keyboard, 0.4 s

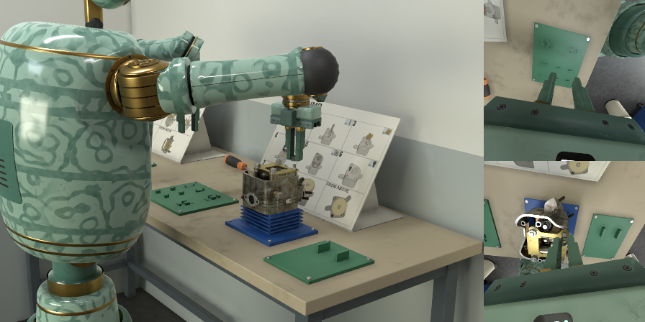R 127 413 1599, 0 100 0, 83 0 -56, 12. L -140 394 1813, -1 100 1, -81 0 -58, 30. Base. Camera 606, 0 26 97, 100 -1 0

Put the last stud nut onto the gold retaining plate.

R> a1 f7 x12
